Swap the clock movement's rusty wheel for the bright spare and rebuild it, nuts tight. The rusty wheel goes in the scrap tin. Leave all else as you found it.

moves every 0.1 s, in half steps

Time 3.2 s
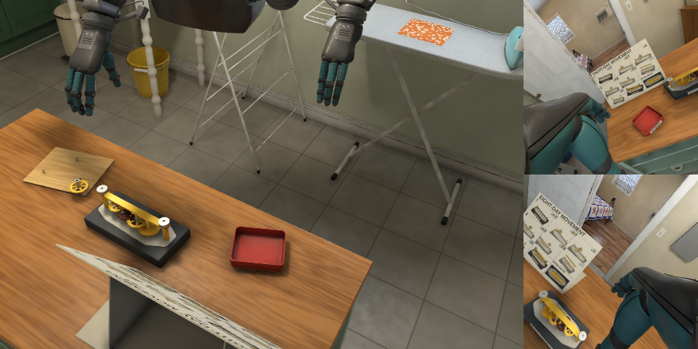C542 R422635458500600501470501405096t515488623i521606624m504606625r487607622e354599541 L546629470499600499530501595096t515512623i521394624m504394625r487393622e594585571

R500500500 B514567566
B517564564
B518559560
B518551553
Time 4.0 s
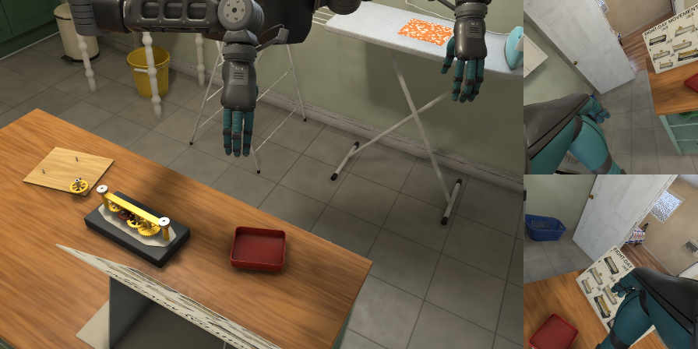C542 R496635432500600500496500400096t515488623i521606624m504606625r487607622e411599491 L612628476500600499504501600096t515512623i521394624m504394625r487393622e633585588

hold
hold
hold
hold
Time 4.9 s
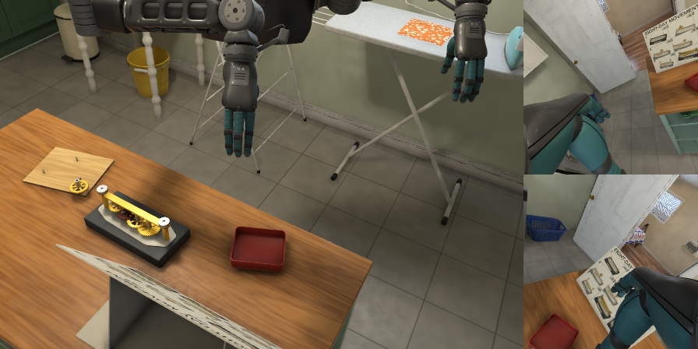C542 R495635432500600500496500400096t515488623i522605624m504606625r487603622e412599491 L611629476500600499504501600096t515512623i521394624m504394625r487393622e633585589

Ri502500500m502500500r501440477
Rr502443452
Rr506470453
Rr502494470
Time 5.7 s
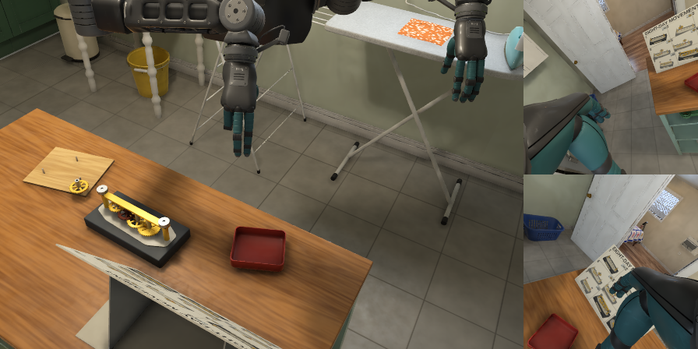C542 R494635432500600500491500400091t515493624i523597626m506601625r490541567e412599491 L611629476500600499504501600096t515512623i521394624m504394625r487393622e633585589

R466528496500556500500t500514501i501487500m500488500
R454538494500574500500t500512500i501489500m500488500
R448542496500584500500t500512500i500488500m500488500e525502493
R446544496500588500500t500512500i500488500m500488500e531478496
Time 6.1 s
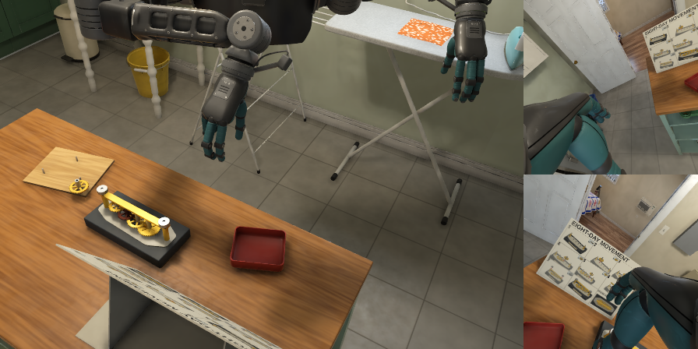C542 R485643431501600500442501419059t515509624i524581625m506585625r490541567e415600490 L611629476500600499504501600096t515512623i521394624m504394625r487393622e633585589

R446542494500588502500t500511500i500489500m500488500e538456499
R446542494500588502500t500510500i500495500m500489500e542450501
R446542494500588500500t500502500i500496500m500495500e542466499
R444542493500588500500t500502500m500497500e539488497
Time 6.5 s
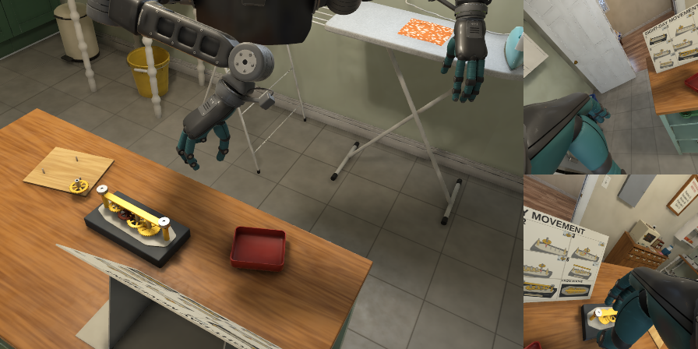C542 R473652429501600500405501469040t515518625i524573625m506574625r490541567e423592489 L611629476500600499504501600096t515512623i521394624m504394625r487393622e633585589

R444542493500588500500e535508492
R446542494500588500500t501512498i499494499m500493498r500500498e533514492
R446542494500588500500t500503500i500499500m500498500r500500499e525528491
R446542494500588500500i500502500m500501500e517542490
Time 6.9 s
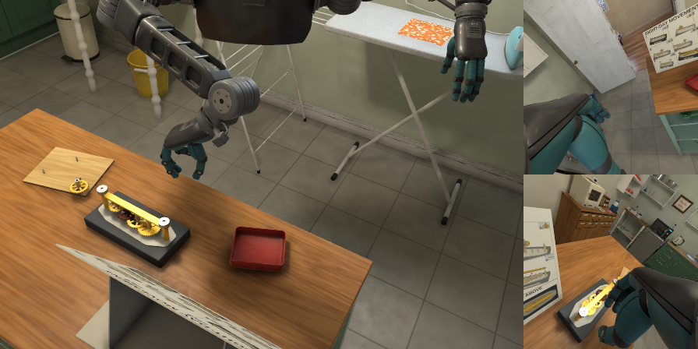C542 R462661428501600500405501531031t515524624i523570625m506570625r490541565e429595488 L611629476500600499504501600096t515512623i521394624m504394625r487393622e633585589

R446544494500588500500t499496501
R446546494500588500500
R448554496500582500500t500499500
R454566496500572500500
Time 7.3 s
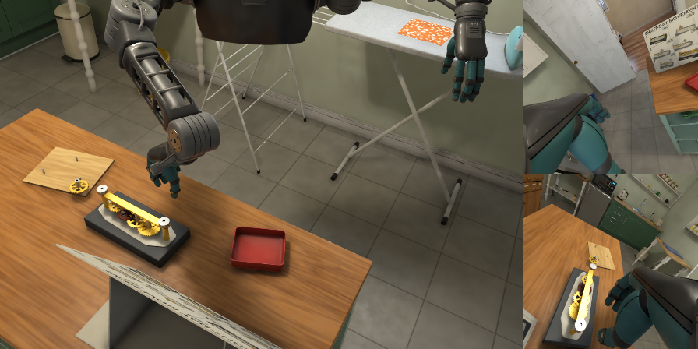C542 R451671427500600500440500580036t515522625i524573625m506572625r490541565e431606486 L611629476500600499504501600096t515512623i521394624m504394625r487393622e633585589

R464572496500556500500
R480562498500532500500
R494540499500512500500
R500518500
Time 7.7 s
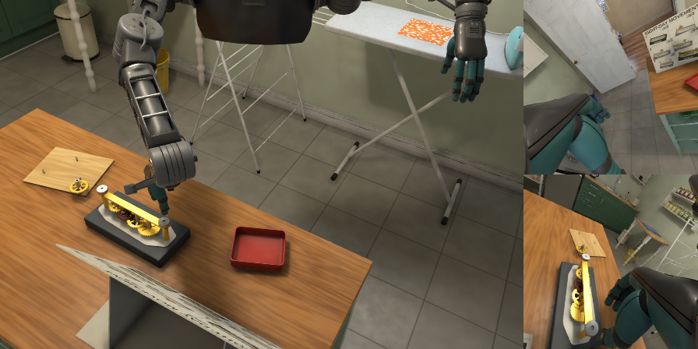C542 R448682427500600500458500591036t515521624i524573625m506572625r490541565e434616486 L611629476500600499504501600096t515512623i521394624m504394625r487393622e633585589

R500506498
hold
R500500500500500500500
R500506500t500503500i500499500
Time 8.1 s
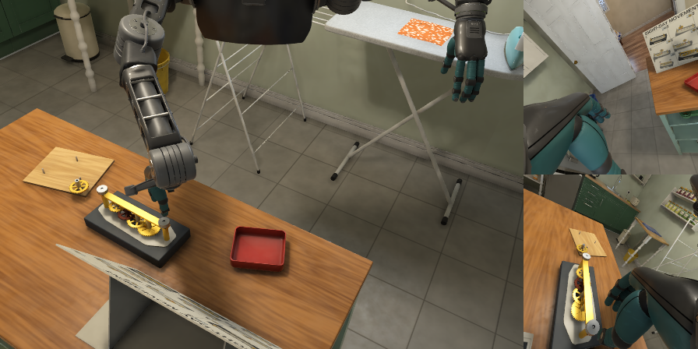C542 R448682427500600500458500591036t515521624i524573625m506572625r490541565e434616486 L611629476500600499504501600096t515512623i521394624m504394625r487393622e633585589

R500518500t501508499i500497500m500497500r500500499
R500534500t500503500i500499500m500499500r500500501
R500544502t500498500i500499500
R500546502
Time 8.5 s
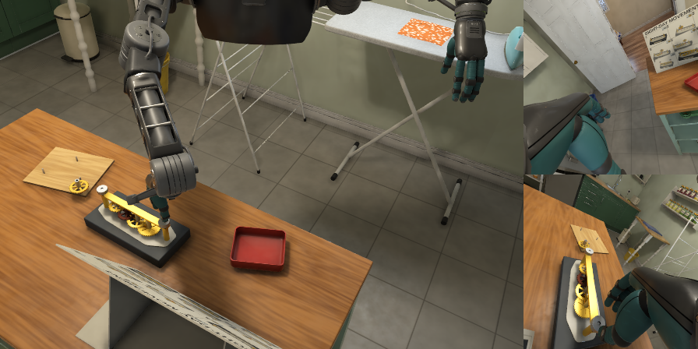C542 R448690427500600500458500591032t515524624i524571625m506571625r490541566e436620487 L611629476500600499504501600096t515512623i521394624m504394625r487393622e633585589

R500542500
R500538500
R500530500
R500522500t500505500i500496500m500496500
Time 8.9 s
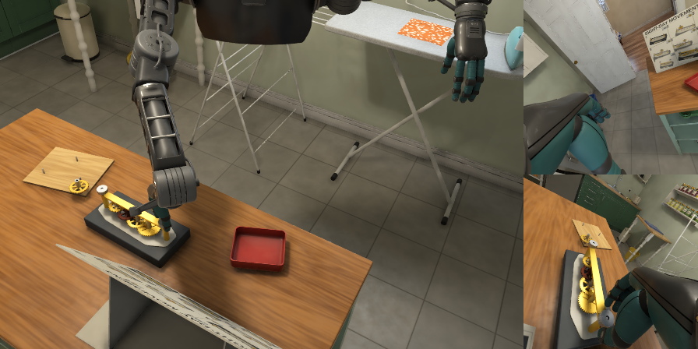C542 R447697427500600500458500591033t515523624i524570625m506571625r490541566e441625488 L611629476500600499504501600096t515512623i521394624m504394625r487393622e633585589

hold
Ri500495500m500496500
Rt500504500i500495500m500496500
Rt500504500i500495500m500496500
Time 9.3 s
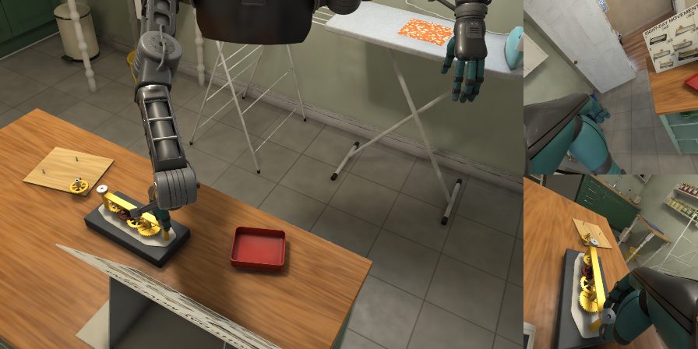C542 R448697427500600500458500591022t515528624i524565626m506565625r490541566e443626488 L611629476500600499504501600096t515512623i521394624m504394625r487393622e633585589

R500500500t500502500i500499500m501498500
Rt500505498i499497499m500499499r500500499
Rt501512496i499494498m500496498r500500497
Rt501518494i499491497m500493497
Rt501516495r500500497
R500500500500490500500t501517495i499490497m500492497r500500497
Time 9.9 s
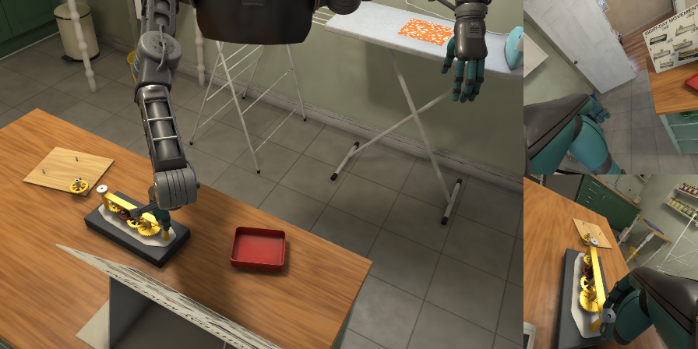C542 R448698427500600500458500591019t516530624i524564625m506564624r490541563e442627488 L611629476500600499504501600096t515512623i521394624m504394625r487393622e633585589

R500500500500466500500r500500497
R500500500500438500500r500500497e449458490
R500500500500416502500r500500497
R500500500500402502500
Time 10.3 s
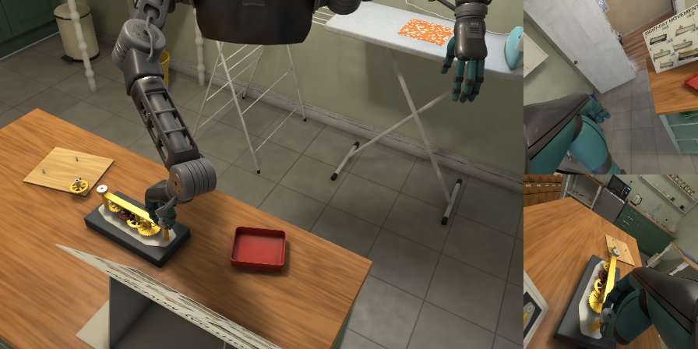C542 R448698427499600500421500561018t515531624i525563625m506564624r490541559e434619487 L611629476500600499504501600096t515512623i521394624m504394625r487393622e633585589

R500500500500398500500t502516495r500501497
R500500500500402500500e435458506
R500500500500416500500
R500500500500436500500r499501499
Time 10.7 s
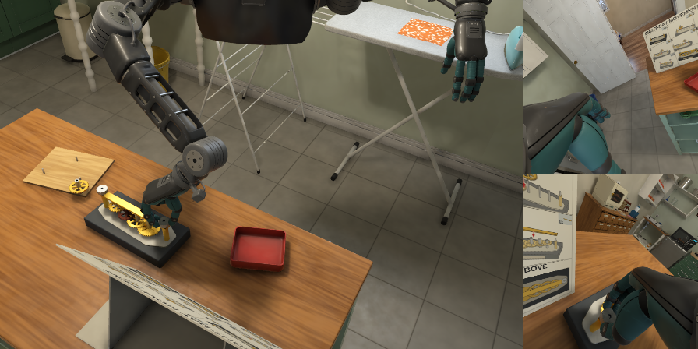C542 R448698427500600500400500501018t515531624i524563625m506564624r490542556e421610488 L611629476499600499504501600096t515512623i521394624m504394625r487393622e633585589

R500500500500466500500
hold
hold
R500500500502476500500
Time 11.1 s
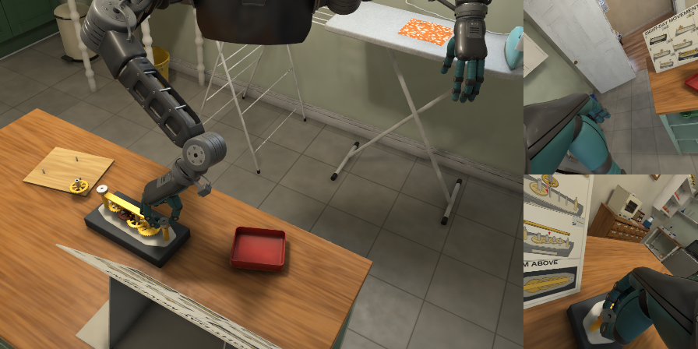C542 R448698427500600500400500490018t515531624i524563625m506564624r489543556e418608488 L611629476500600499504501600096t515512623i521394624m504394625r487393622e633585589

R498502500502448500500
R498502500500424500500
R498502500500412500500e437474523
R498502502500404500500e420494531
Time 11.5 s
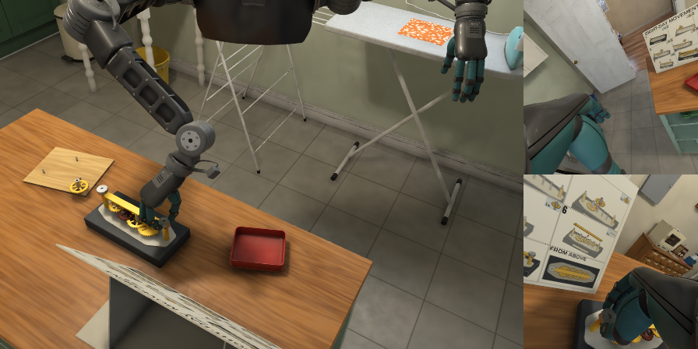C542 R448698427499600500421500439018t515530624i524563625m506563624r489543556e409603491 L611629476499600499504501600096t515512623i521394624m504394625r487393622e633585589

R498502502500404500500t503517495m499493498r500501500
R500502502500414500500e423514537
R500502500500432500500
R500504500500460498500
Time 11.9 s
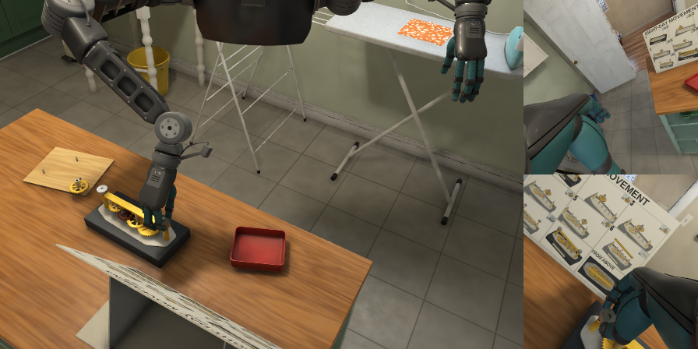C542 R448698427499600500465500406018t516530624i524563625m505563625r489543556e394604498 L611629476499600499504501600096t515512623i521394624m504394625r487393622e633586589

hold
hold
hold
R500502500500478500500
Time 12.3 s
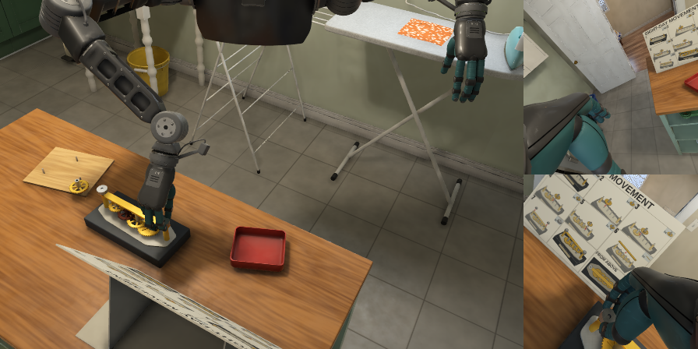C542 R448698427500600500469500405018t516530624i524563625m505563625r489543556e393604499 L611629476500600499504501600096t515512623i521394624m504394625r487393622e633586589

R500502498500454500500e469500520
R498502500502432500500e454516531
R498502500502422498500e454522533
R498502500500426498500e462516530
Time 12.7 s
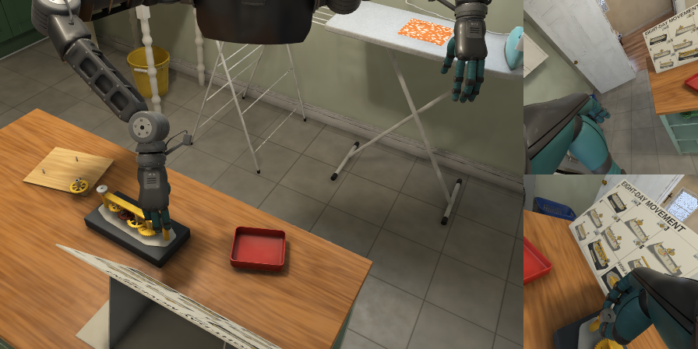C542 R447698427500600501517501401018t516530624i524563625m505563625r489543556e385606504 L611629476500600499504501600096t515512623i521394624m504394625r487393622e633585589

R500502500500440498500t501513496i498493498m500496498e478508519
R500502500500464500500t500504499i499498499m500499499
Rt500499500i500501500m500501500
Rt500497500i501503500m500503500
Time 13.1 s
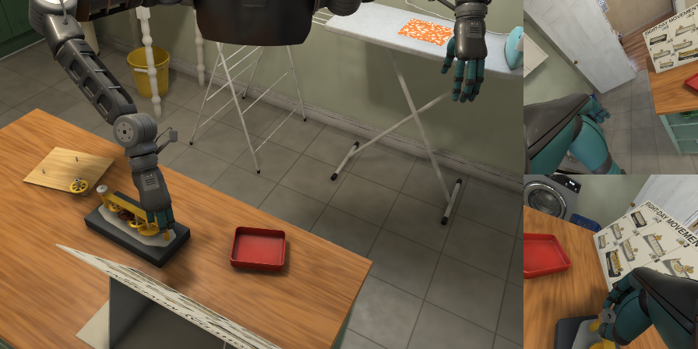C542 R447698427499600500538501408021t516528624i524565625m505564625r489543556e382606507 L611629476500600499504501600096t515512623i521394624m504394625r487393622e633586589

R500502500500500498500t500496500i501504500m500505500
Rm500504500
Ri500503500r500499502
Rt499499500i499502500m500501500r500498506
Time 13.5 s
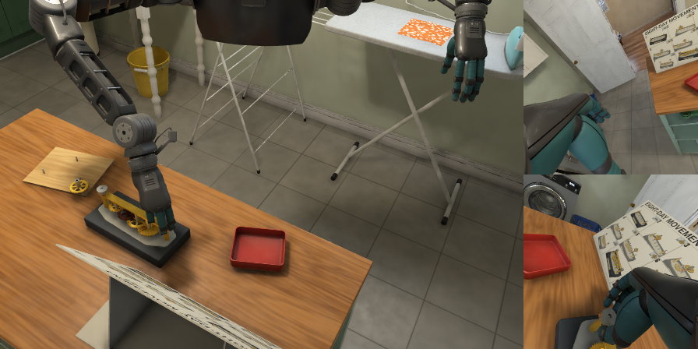C542 R447698427500600500538500408029t516525624i525569625m505568625r489543557e382607507 L611629476500600499504501600096t515512623i521394624m504394625r487393622e633586589

Rt499499500r501497507
R498500500m501501500r501498506
Rr500499504
Rt500499500r500500503
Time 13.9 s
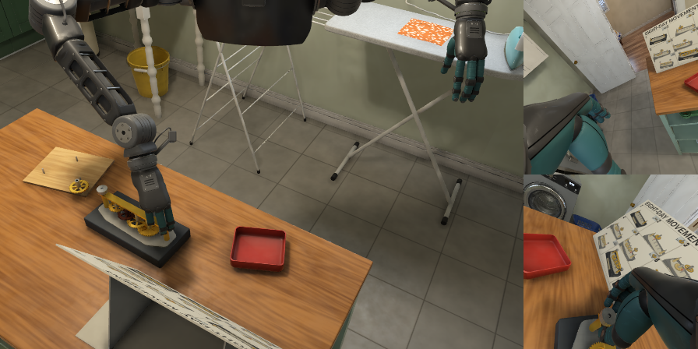C542 R447698427500600500538500408030t515524624i524570625m506569625r490540565e382607507 L611629476500600499504501600096t515512623i521394624m504394625r487393622e633586589

hold
hold
R502500502502530500500
R502502502502562500500
R504500500500592500500e521536480 Le502500500
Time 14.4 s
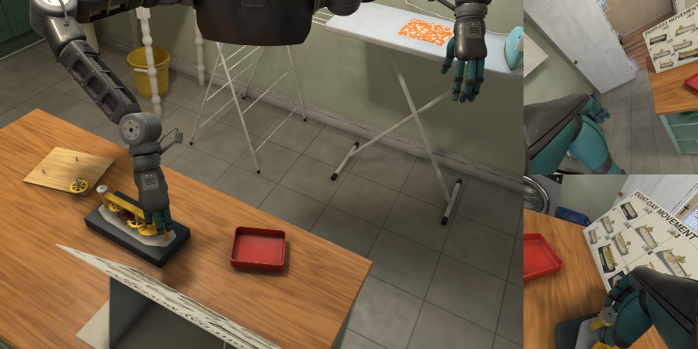C542 R447698428500600502519502402031t515524624i524570625m506569625r490540566e383608506 L611629476500600499504501600096t515512623i521394624m504394625r487393622e633586589

R502500498498608502500
R504498498498616502500
R504500498500618502500
R502500498500618502500
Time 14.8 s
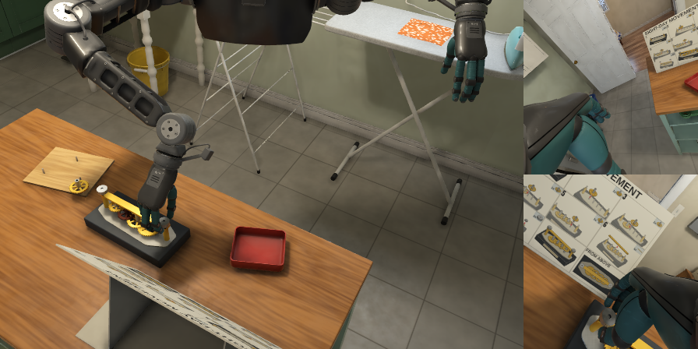C542 R447698427501600501443501418031t515524624i524570625m506569625r490540566e393615498 L611629476500600499504501600096t515512623i521394624m504394625r487393622e633586589

R502500500500618502500
R502500500502618500500
R502500500502618500500
R502500498502618500500
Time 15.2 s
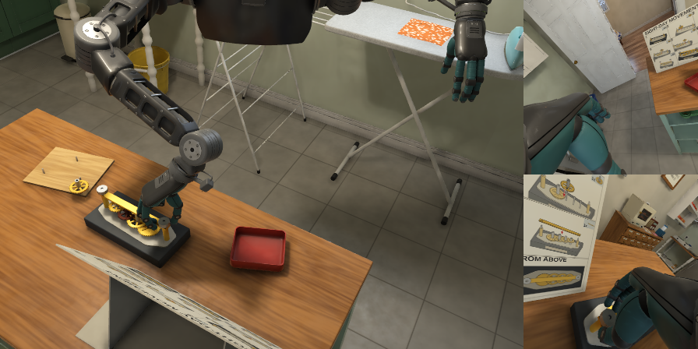C542 R447698427501600500401501488031t515524624i524570625m506569625r490540566e411622491 L611629476500600500504501600096t515512623i521394624m504394625r487393622e633586589

R502500500502618502500
R502500500502616502500
R502500500500612500500t500504500i500496500m500497500
R500500498500598500500
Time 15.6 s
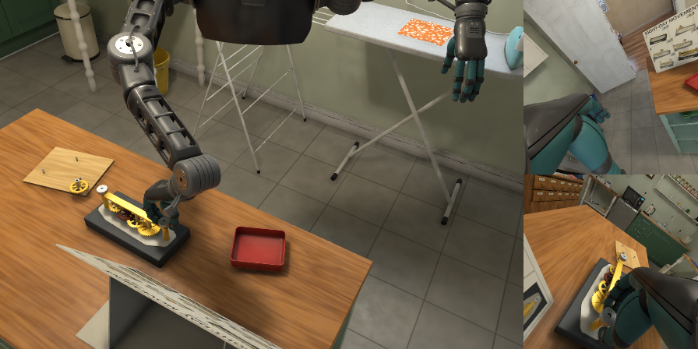C542 R448698427501600501424500565029t515525624i524569625m506569625r490540566e430628488 L611629476500600499504501600096t515512623i521394624m504394625r487393622e633586589

R496500498500582500500i500496500m500496500
R498500500500552500500t500503500i500496500m500496500
Rt500503500i500501500
R500500500500482502500t500503500m500501500
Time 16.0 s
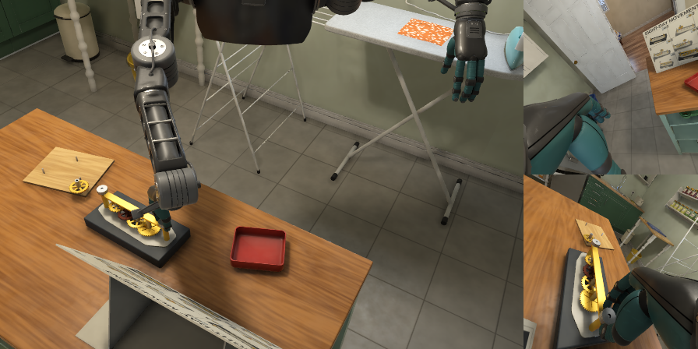C542 R448698427501600501455500589022t515528624i524566625m506565625r490540566e441629488 L611629476500600499504501600096t515512623i521394624m504394625r487393622e633586589

R500500500500450502500i499497500m500499500
R498500500500422500500t500508498i499493499m500495499r500500498
R498500500500402500500t501514495i499489497m499491497r500500497
R500500500500390500500t501516494i499491497r500500497
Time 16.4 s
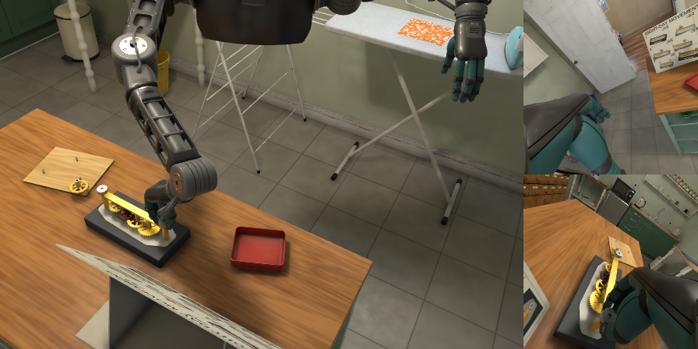C542 R448698427500600501418500557019t516531624i524564625m506564625r490540564e428628488 L611629476500600499504501600096t515512623i521394624m504394625r487393622e633586589

R500500500500386500500t501517495i499491498m500491497r500500497
R498500502500384500500r500500497
R498500502500384498500r500500497
R498500500500384498500r500500497
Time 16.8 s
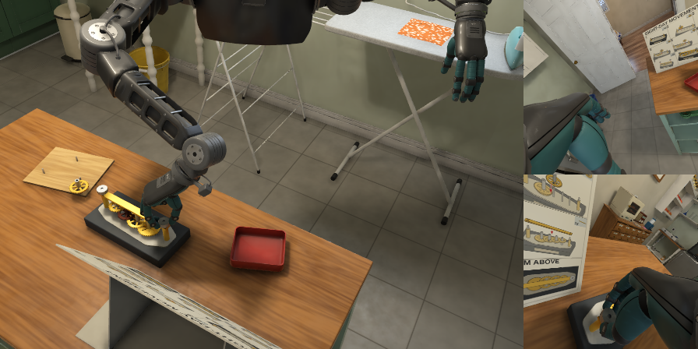C542 R448698427500600501402500479018t515530624i524563625m506563625r490540560e410620491 L611629476500600499504501600096t515512623i521394624m504394625r487393622e633586589

R500500500500382500500
R500500500500382500500t501518494r500501498
R498500500500382498500
R498502500500384498500
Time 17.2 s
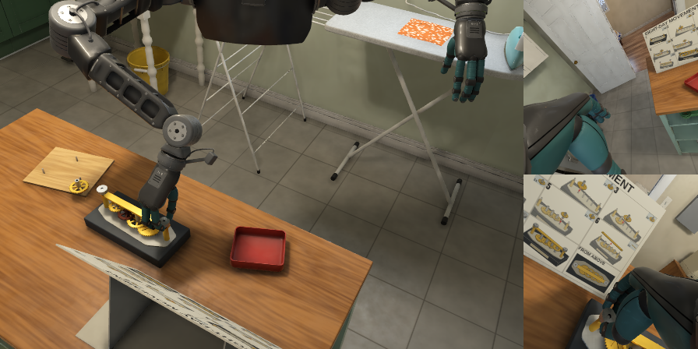C542 R447698427499600501451501413018t516530624i524563626m506563625r490541558e392614499 L611629476499600499504501600096t515512623i521394624m504394625r487393622e633586589

R498502500500384498500i498492497r500501499
R500500500500392498500
R500502502500408498500t501516495m500493497r500501499e471476525 Le500500498
R500500500500438498500t500507498i499496499m500496498
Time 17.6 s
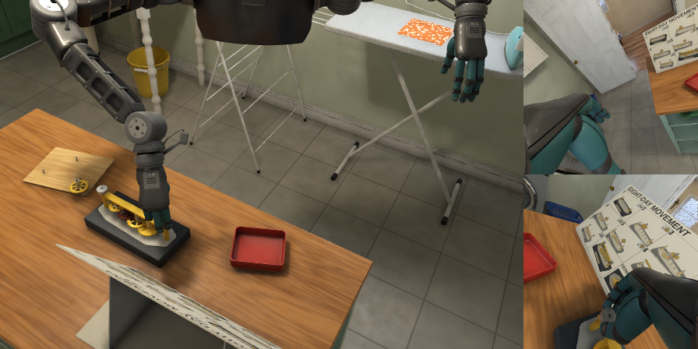C542 R447698428499600501524501403018t516531624i524564625m506564625r490542557e381610507 L611629476499600499504501600096t515512623i521394624m504394625r487393622e633586589

R500500498500470498500t500499500i500499500m500499500r500499501
Rt500497500i500502500m500502500r500499501
Rt500496500i500504500m500504500
Rt499495500i500506500m500506500r500499503
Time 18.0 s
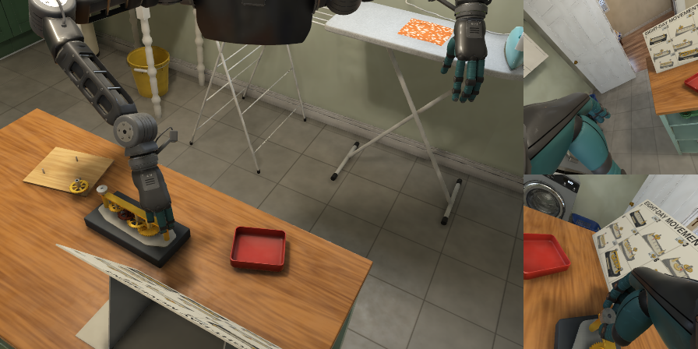C542 R447698427500600500537501407023t516528624i524566626m506566625r490542557e381609507 L611629476500600499504501600096t515512623i521394624m504394625r487393622e633586589

Ri500504500r500499505
Rm500502500r500499506
R500500500500520500500r500500505
R500502502500548500500
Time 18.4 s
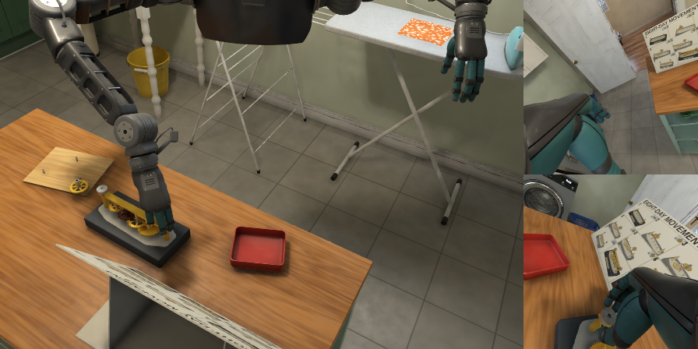C542 R447698427500600501533501405031t515524624i524570626m506570625r490540564e381609507 L611629476500600499504501600096t515512623i521394624m504394625r487393622e633586589

R502502502500578500500r500500502
R502500498500602500500
R502498496500614500500e560514453
R502498498500618500500 Le498494502
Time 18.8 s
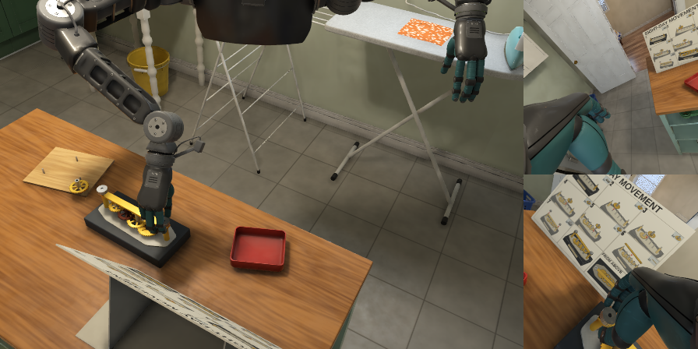C542 R447698427501600501468502405031t515524624i524570626m506570625r490540566e388613502 L611629476500600499504501600096t515512623i521394624m504394625r487393622e633586589

R502498498500618502500
R502498498500618502500
R502502500502618502500
R500500500502618502500
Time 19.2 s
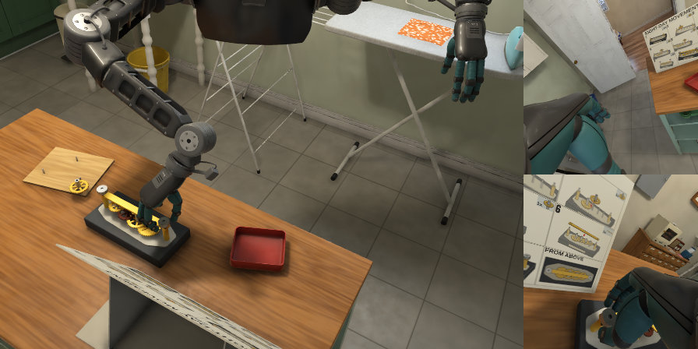C542 R448698427501600500408501460031t515524624i524570626m506570625r490540566e405618492 L611629476500600500504500600096t515512623i521394624m504394625r487393622e633585589

R502500500502618502500
R502500500502618500500
R502500500500616500500
R500500498500612500500
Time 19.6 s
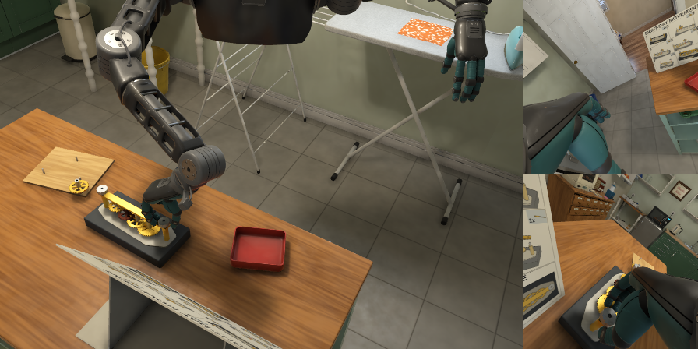C542 R448698427501600500409501542031t515524624i524570626m506570625r490540566e423626488 L611629476500600500504501600096t515512623i521394624m504394625r487393622e633585589

R500500500502602500500t500504500i500494500m500495500
R498500498502588500500
R498500498500566502500i500494500m500495500
R500500500500536502500t500503501i500499500m500496500
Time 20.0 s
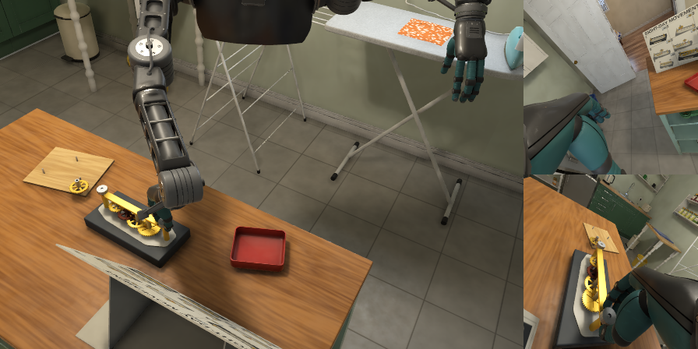C542 R448698427500600501452500588023t515527624i524565626m506566626r490540566e441629488 L611629476500600499504501600096t515512623i521394624m504394625r487393622e633585589

R500500500500502500500m500500499
R498500500498466500500t500504500
R498500500498438500500t500505498i499494499m500496499
R498500500500414500500t501512496i498490497m500492498r500500497
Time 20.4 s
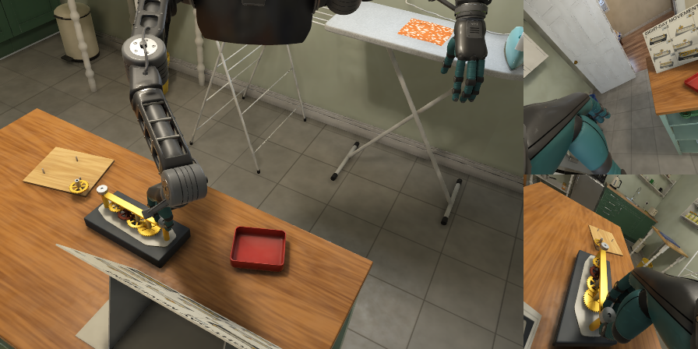C542 R448698427500600500437500578021t516529625i524565626m506565625r490540566e434628488 L611629476499600499504501600096t515512623i521394624m504394625r487393622e633585589

R500500500500398500500t501517494i498488497m499490497
R500498500500388500500r500500497e417460504
R500498500500384500500i499490497r500500497
R500500500500382500500
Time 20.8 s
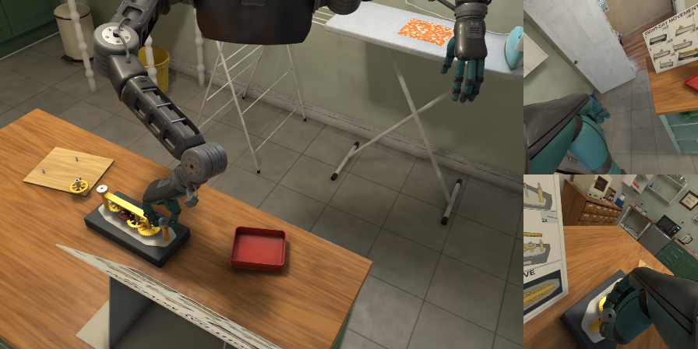C542 R448698427500600500401500512018t516530624i524563626m505563625r490540562e418621489 L611629476499600499504501600096t515512623i521394624m504394625r487393622e633585589

R498500500500382498500r500500497
R498500502500382498500r500501497e410470531
R500500502500384500500
R500500500500384500500
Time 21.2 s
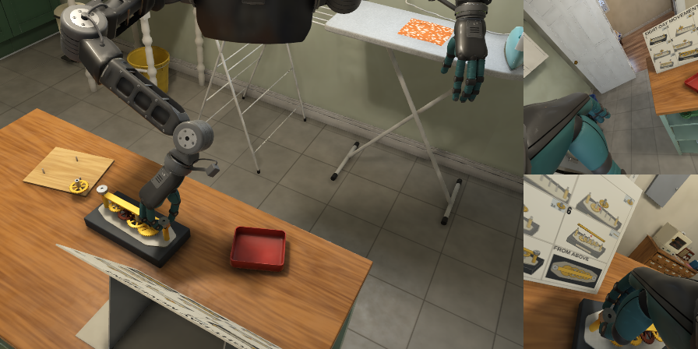C542 R448698427500600501425500434018t516530624i524562625m505562625r490541558e399614495 L611628476499600499504501600096t515512623i521394624m504394625r487393622e633584589

R500500500500382498500t499517494m501493497r500501498
R498500502500382498500
R498500502500384498500
R500500500500398498500
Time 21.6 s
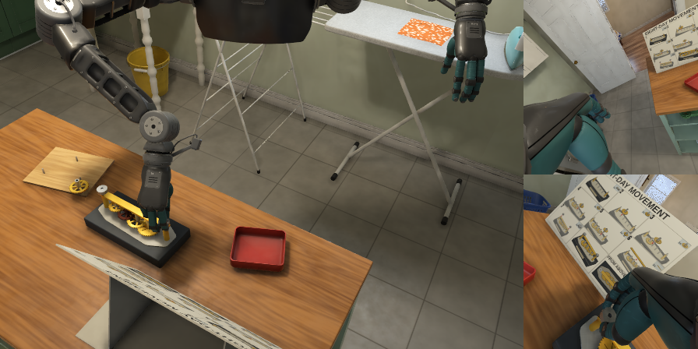C542 R447698427499600501499501400018t516531624i525563625m506563625r490542556e384610505 L611629476499600499504501600096t515512623i521394624m504394625r487393622e633584589

R500500500500418498500t500512497i498493498m500493498r500501500
R500500500500452498500t500504499i499498499m500497499
R500500500500482498500t501499500i500501500m500501500r500499500
R500500500t500497500i500503500m500503500r500499500
